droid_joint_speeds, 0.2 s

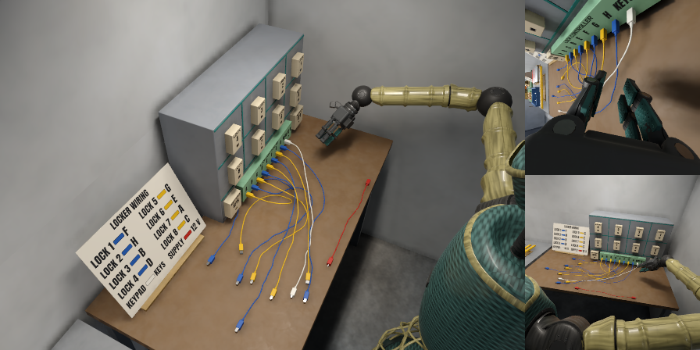R joints 129 76 43 96 -41 -50 21, 756 -486 130, 38 63 -68, -25 -64 -73, 32. Torso joints 546. Base. Camera 295 818 1265, 36 -61 -71, -86 -51 0

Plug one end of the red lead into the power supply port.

[0.49, 0.16, -0.26, 0.53, -1.24, 0.01, 1.37, 0.71, 0.000, 0.000, 0.000, 0.00]
